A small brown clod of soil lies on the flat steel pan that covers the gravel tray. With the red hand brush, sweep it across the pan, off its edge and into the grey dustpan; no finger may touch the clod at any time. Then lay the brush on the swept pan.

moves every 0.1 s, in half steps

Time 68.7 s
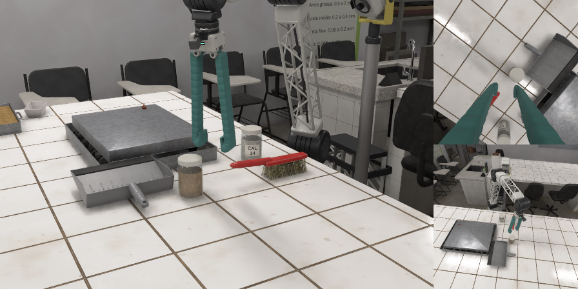C519 R497616589504600509416499555064e557510688

R569514540494536501500
R570520537495536503500
R570526537495536503500
R567528536495536503500
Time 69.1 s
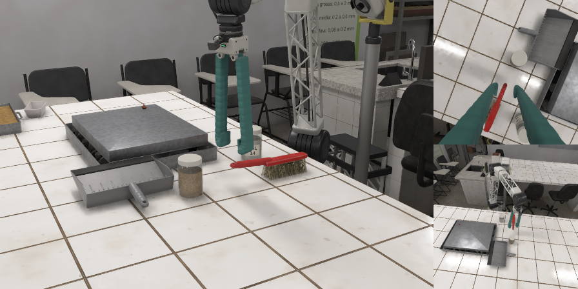C519 R511621597502600504434499575064e569503704

R564528536495536503500
R560526533495532503500
R546518526497524502500
R528512515498516501500
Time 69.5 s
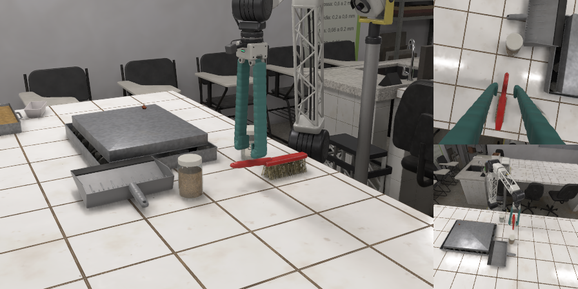C519 R522626603499600500451499587064e578499716

R511506507
hold
R500500500
hold
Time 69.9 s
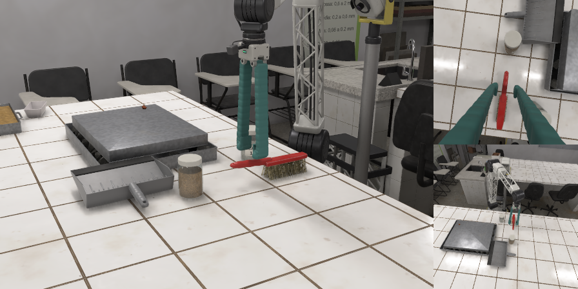C519 R523627604500600500452500588064e579499718

hold
R500506500
R502516499
R501534497500502500500
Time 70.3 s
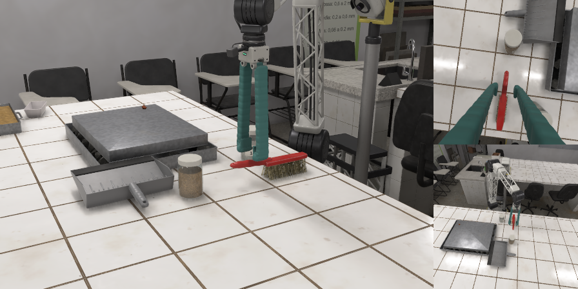C519 R523628603500600500452500588064e579499717

R501548497
R503554498
R502550496500500500474
R502540499
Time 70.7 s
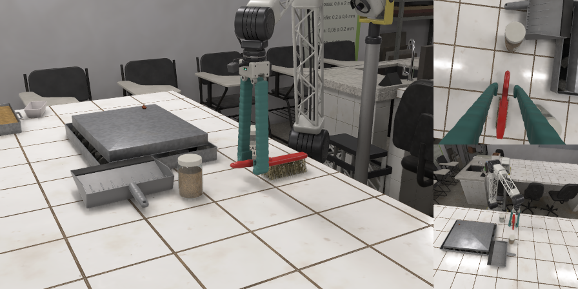C519 R524640603500600501453499588064e578500714

R500526500
R500510500
hold
hold
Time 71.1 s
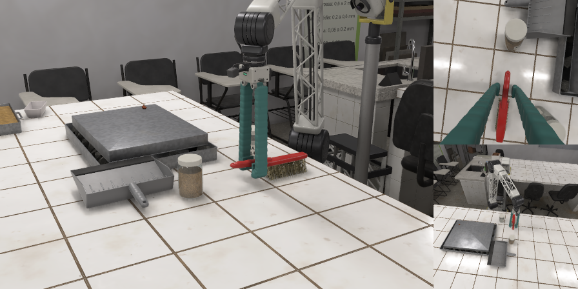C519 R524642603500600501453499588043e577500713

R500500500500500500460
R500500500500500500461
hold
hold
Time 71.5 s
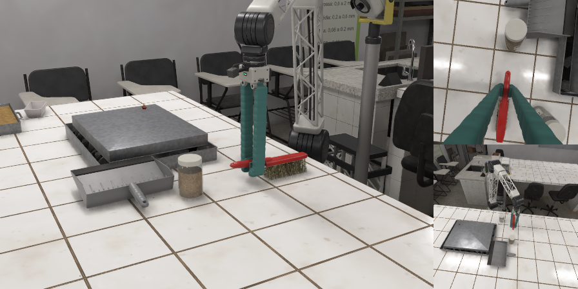C519 R524642602500600501453499588018e577500713

hold
hold
hold
hold
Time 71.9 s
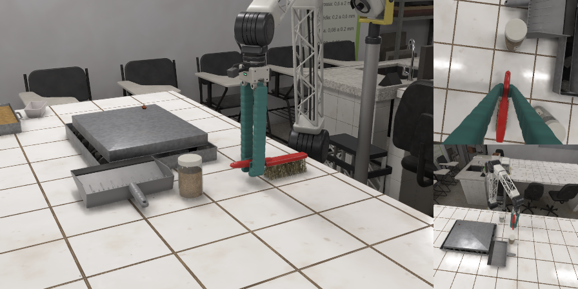C519 R524642603500600501453499588017e577500713

hold
hold
R501488502
R499472503
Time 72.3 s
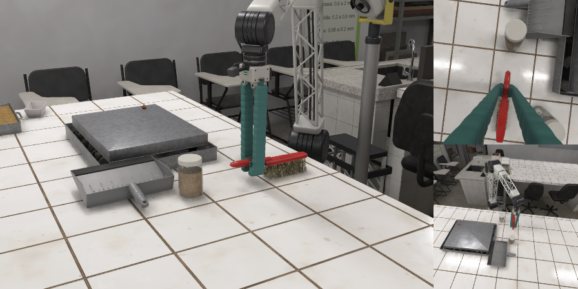C519 R524641603499600500453499588017e577500714

R497442507500502500500
R490420511501504497500
R482404520501506497500
R472402531501508497500
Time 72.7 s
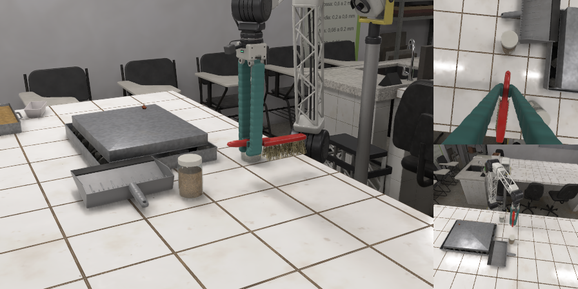C519 R521624606500600499456501590017e579499719

R459412548502510499500
R444430562503510501500
R434452576503510501500
R428470582503510501500
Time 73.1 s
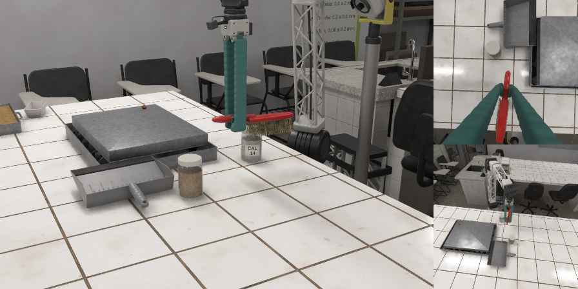C519 R509611619501600498462502593017e580498727

R424486587504508502500
R424494587506508501500
R424498587506508501500
R422500588506510501500
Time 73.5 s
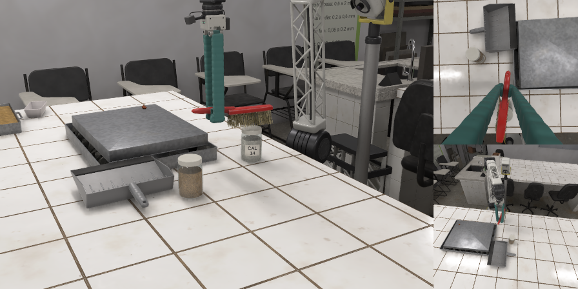C519 R496610635501600499467502594017e580497732

R422502588504510502500
R424502587504508502500
R425502588504508502500
R425500588506510501500
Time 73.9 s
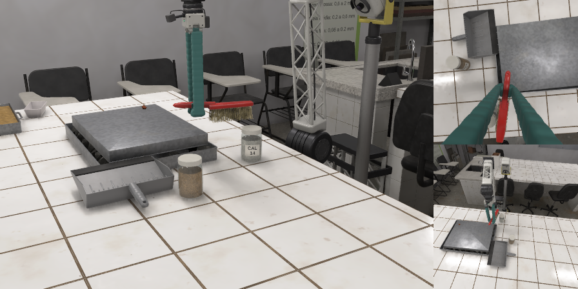C519 R480610653501600498473502596017e579497736

R422500588506510501500
R421502586506508501500
R422502588506508501500
R424502587506508501500
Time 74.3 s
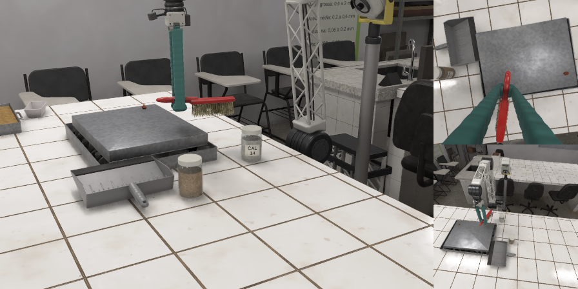C519 R462610673501600498479502598017e574497737

R424502587506510501500
R424502587506510501500
R422502588506508501500
R422502588504508502500
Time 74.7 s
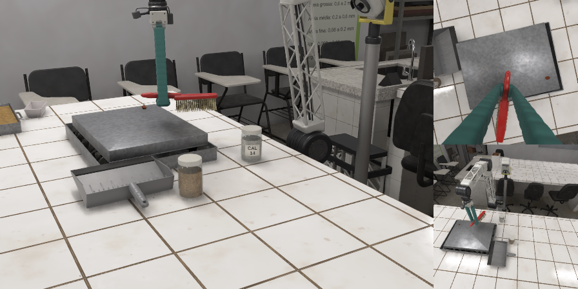C519 R446610691501600499485501599017e567498737

R423500589504510502500
R425502588506510501500
R424502587504508500500
R424502587504508500500
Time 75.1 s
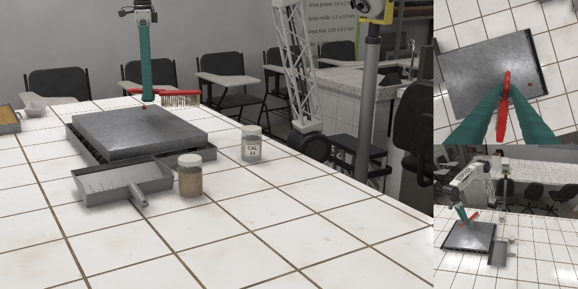C519 R433610707501600499491501600017e557500739

R422502588504508500500
R422502588506508501500
R422502588506510501500
R424500587503510501500
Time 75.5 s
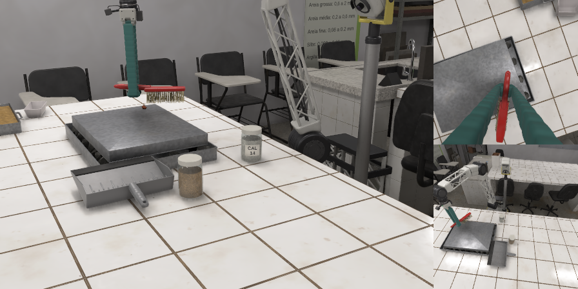C519 R415610728500600500498500600017e544503742

R424502587503508501500
R424502587503508501500
R431502578504508500500
R439502568504508500500
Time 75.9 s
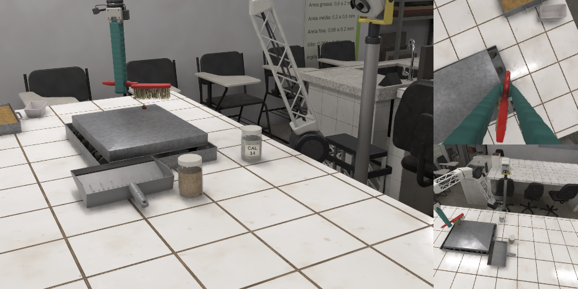C519 R401610743501600499503501600017e529508746

R457500548
R472498531503504501500
R487500513
hold
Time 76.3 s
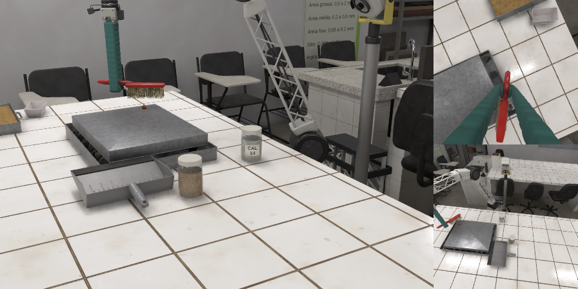C519 R395611750500600501506499600017e523511748

hold
hold
hold
hold
R502512499
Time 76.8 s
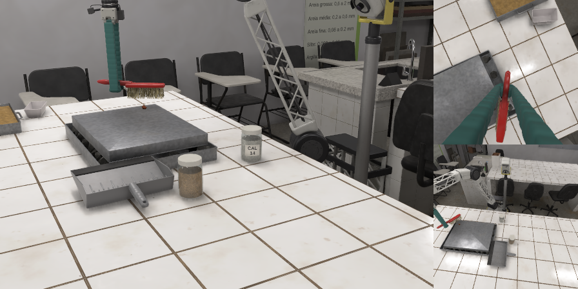C519 R395611750500600501506499600016e523510748

R501526497
R500538488
R501538476
R501524455
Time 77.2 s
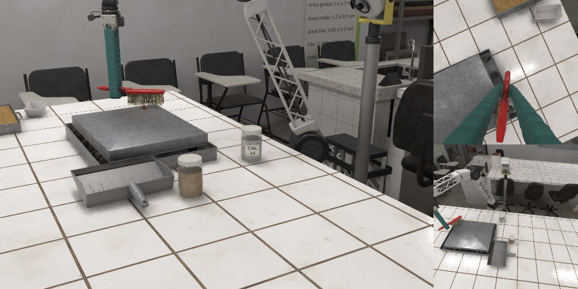C519 R394617749500600501506499600016e523510747

R498506436
R496496413498498497500
R494498395
R494498379496496498500
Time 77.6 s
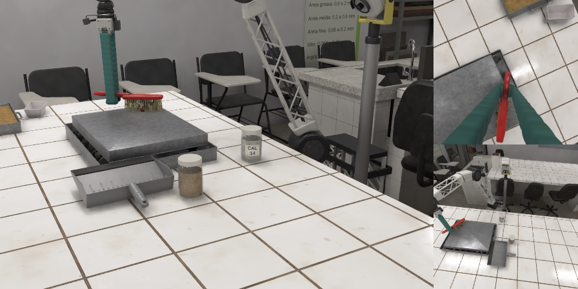C519 R394619731501600502505498600016e521511741

R495498369
R496498364497496499500
R497500361496494498500
R498500363496494498500
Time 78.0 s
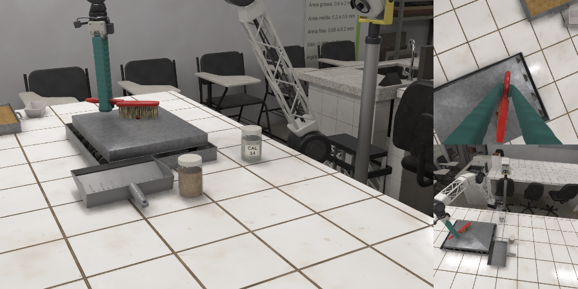C519 R393619702500600502502498600016e518514730

R498498363496494498500
R501498363496494498500
R502498362496492498500
R502500362494490499500
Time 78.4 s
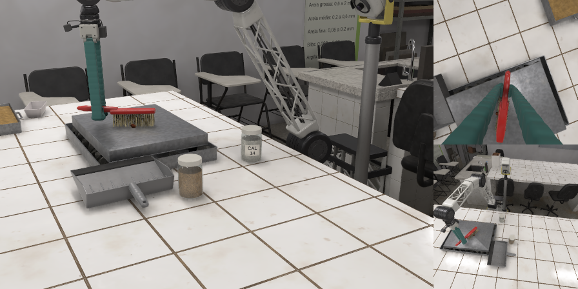C519 R393619677501600503499497600016e512519717

R505500363496490498500
R508498364496490498500
R511500364496488498500
R516498366497484499500
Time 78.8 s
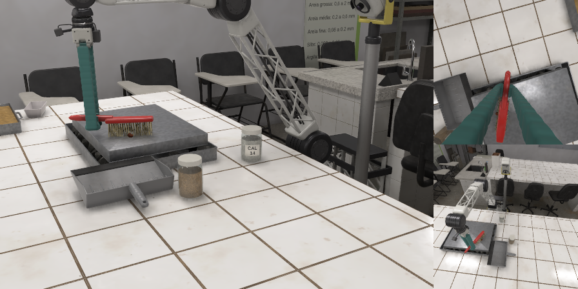C519 R395619645501600502490498599016e507525702

R518498365497482499500
R522500364496484498500
R524500368496488498500
R524500379496492498500
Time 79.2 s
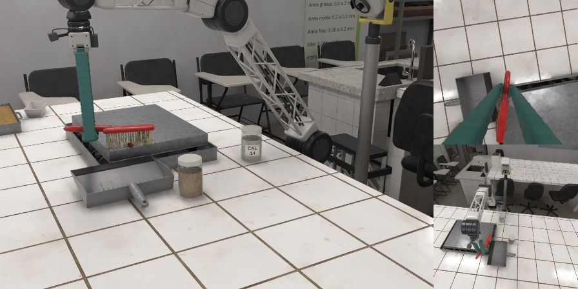C519 R399619616500600502479498598016e504533686

R523498397
R514498439
hold
hold
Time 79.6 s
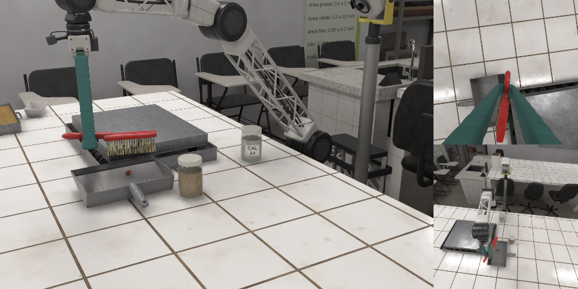C519 R402619602500600501477499597016e502538678

R499498503
hold
hold
hold
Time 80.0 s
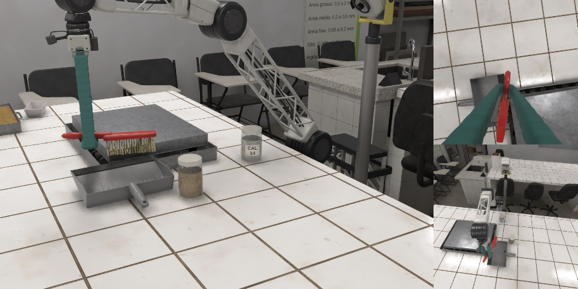C519 R402619602500600500478500597016e502538678

R502498499
R503498498
hold
hold
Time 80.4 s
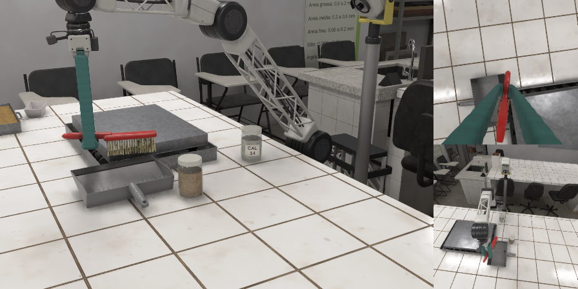C519 R402619602500600500478500597016e503538678

hold
R502490508
R509482518501498497500
R520474540501492497500
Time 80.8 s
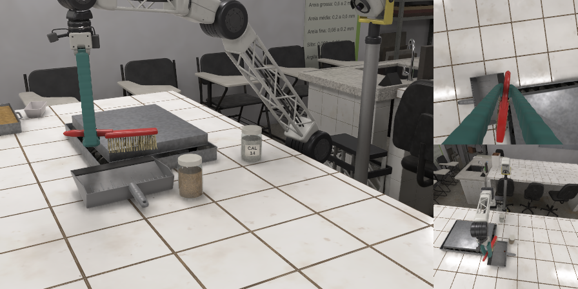C519 R403617604501600500476500597016e503537679

R528476560502488499500
R538482580500484500500
R543492593501482497500
R547498600501482497500
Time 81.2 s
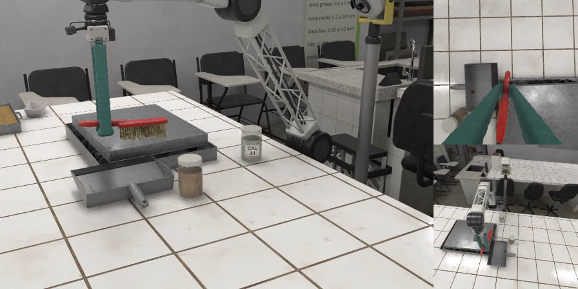C519 R411615621499600500464500593016e515524693

R546500598502482496500
R544498590502482496500
R539502579504486495500
R528510560505490497500
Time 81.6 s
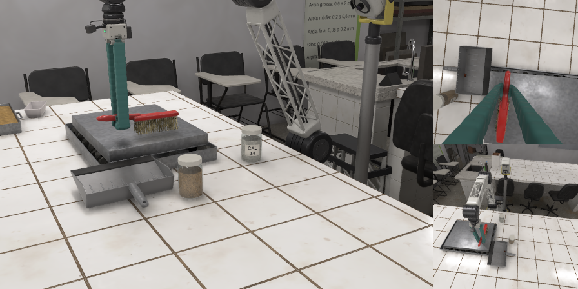C519 R420616640500600499454501589016e528513707

R517514539503494498500
R508516521503496498500
R505518511502498499535
R503512505502500499500
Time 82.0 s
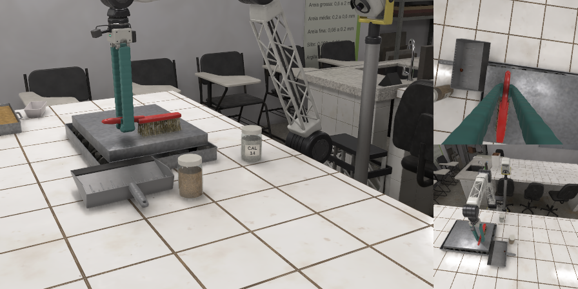C519 R422619644500600500451500587017e532511710

hold
hold
hold
hold
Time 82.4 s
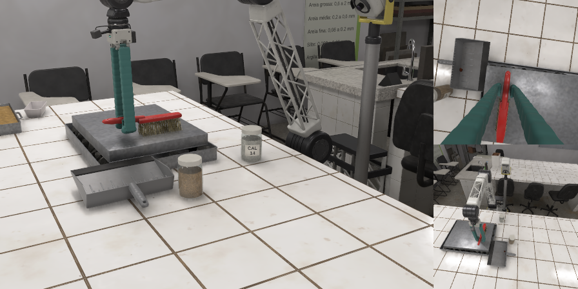C519 R422620644500600501452500588040e532511710

hold
hold
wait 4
R498500501
hold
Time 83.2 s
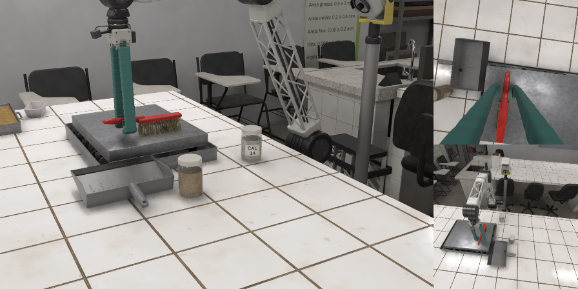C519 R422620644500600501452499588052e532511710

hold
hold
R500488500500500500512
R500472500
R502446499
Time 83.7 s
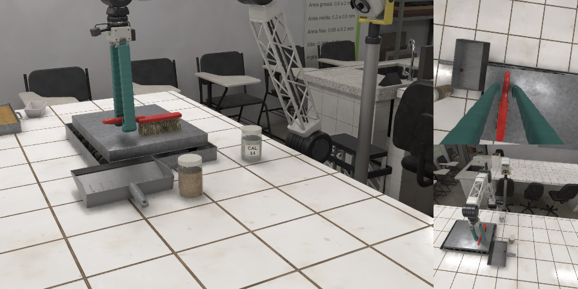C519 R422617644500600501452500588052e532511710

R502426496
R505422485
R507432472502496499500
R511450460502484496500
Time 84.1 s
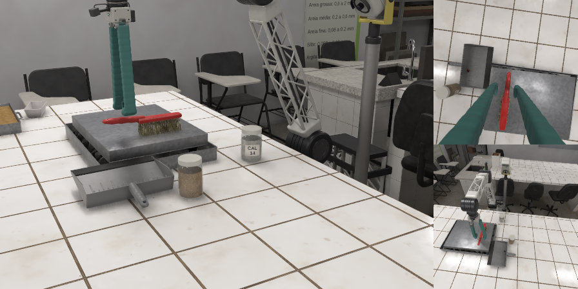C519 R422604642500600500451499587064e531512708

R513468452504470495500
R515484441505464492500
R517496433506462491500
R517508428506462491500
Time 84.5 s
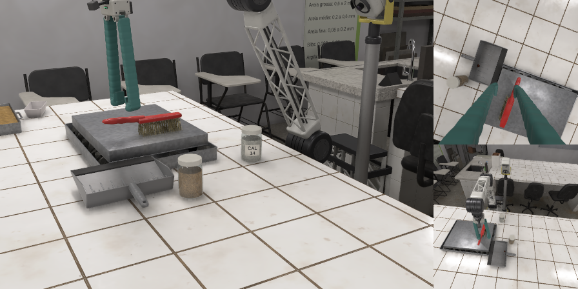C519 R425597629503600505432499573064e525517698

R520512426505462492500
R520518426506462494500
R520524426507462496500
R519532427507462496500
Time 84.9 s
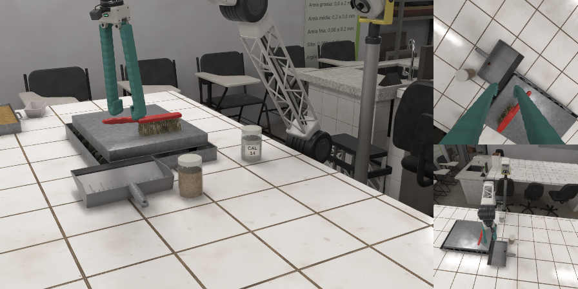C519 R430601614504599511414498551064e520525684

R517534428505462497500
R517540428505462497500
R518538430506462499500
R518540430508462498500
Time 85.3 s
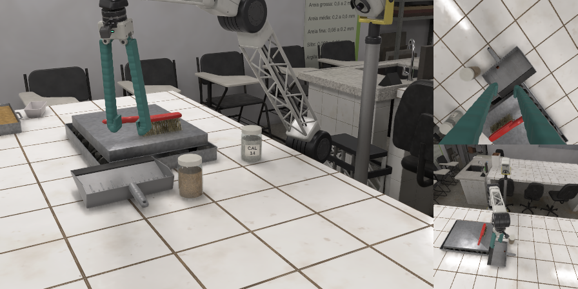C519 R433609599502598517403498525064e519532671

R517538433507462496500
R517542433507464496500
R517540433506464499500
R517540433506462499500
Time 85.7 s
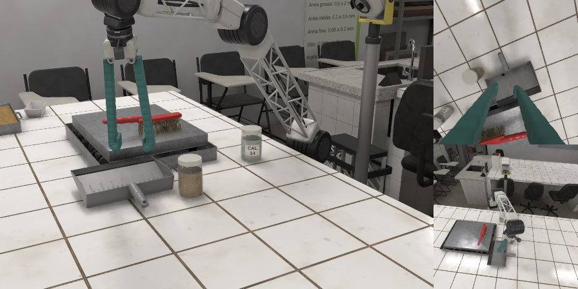C519 R437617585499597523400499498064e519540657

R517540433507462500500
R516542434506462501500
R517542433506462501500
R515540437506464501500
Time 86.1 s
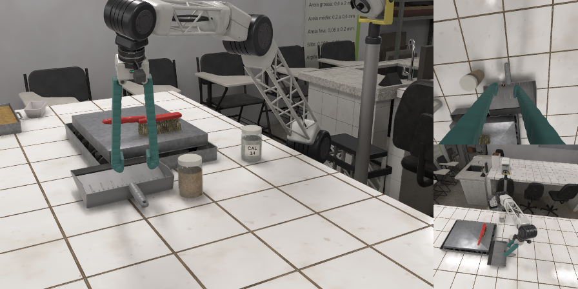C519 R440625572493596527403500474064e522547646

R514542439507466503500
R511530453504474502500
R507518470501482502500
R503508486
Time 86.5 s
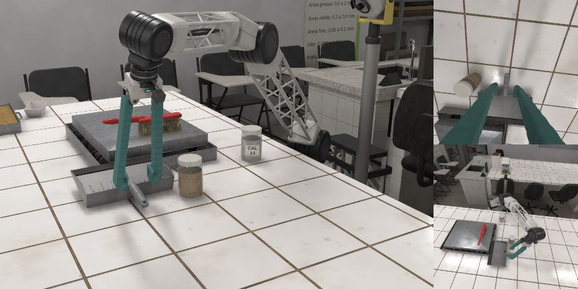C519 R443633560485595529412500453064e526551638

R502502496498496501500
hold
hold
hold
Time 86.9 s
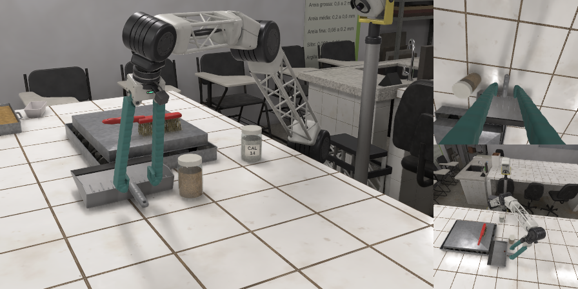C519 R443633560484595528413500451064e527550639

R498506504
R494514509
R490530518
R487542524
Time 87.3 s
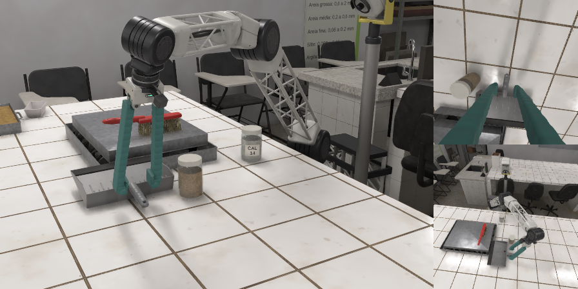C519 R442636562484595528413500451064e527549641

R485550526500502500500
R484548524499502498474
R488538519
R494522513
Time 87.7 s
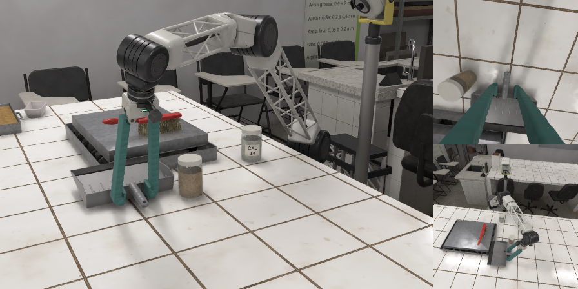C519 R439646567485595529412501452064e526546644

hold
R499502503
hold
R500500500500500500460
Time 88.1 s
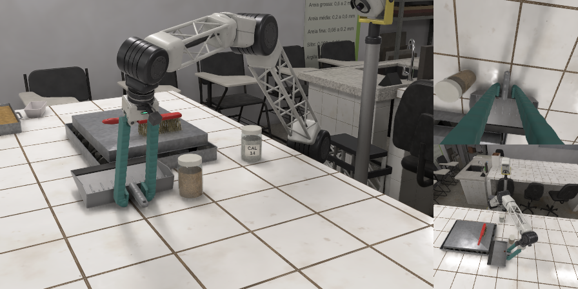C519 R439647567485595528412500452042e526546645

R500500500500500500460
hold
hold
hold
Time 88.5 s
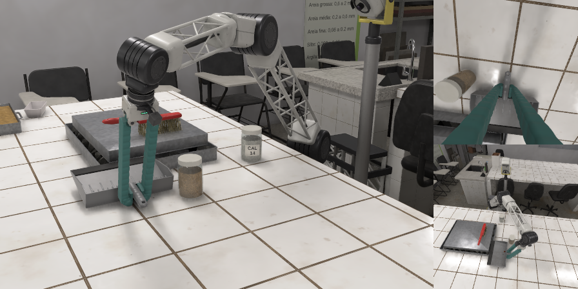C519 R439647567485595528412500452019e526546645

hold
hold
hold
hold
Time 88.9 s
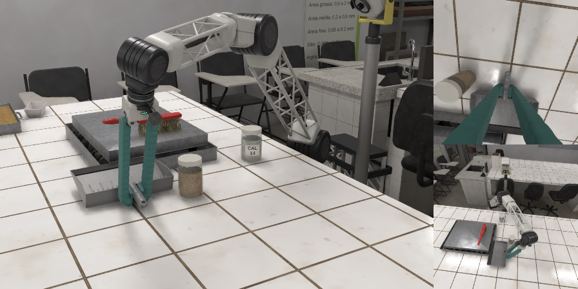C519 R439647567485595528412500452018e526546645

hold
R496490493
R492482484
R492470465497496499500
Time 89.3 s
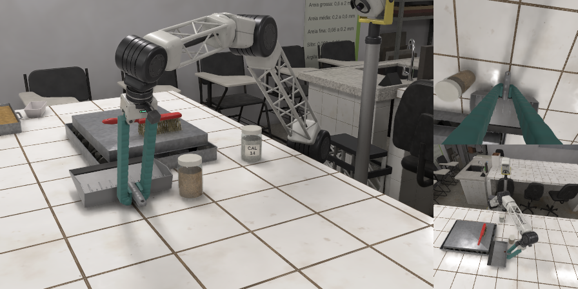C519 R438646565485595528412500452018e525547644

R496464444493492497500
R509468431486486492500
R522482425481480488500
R540488424481480488500
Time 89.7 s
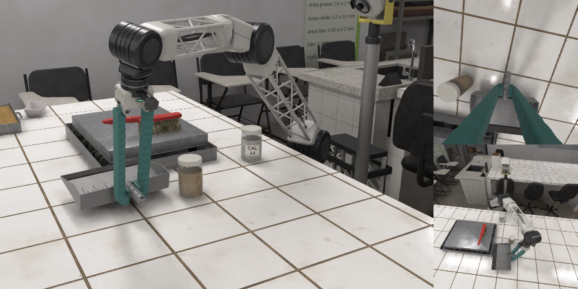C519 R440640552489598518417501444018e522551640

R552490421485484491500
R566494420490486492500
R573496420494488494500
R579496423494490494500
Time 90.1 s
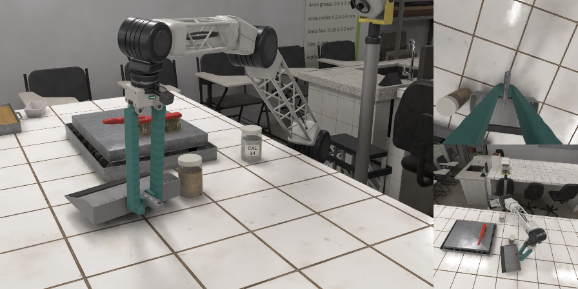C519 R453639535493599509424501435018e526554635

R582498424494492494500
R583498425494490494500
R584498427494490494500
R588496434494490494500
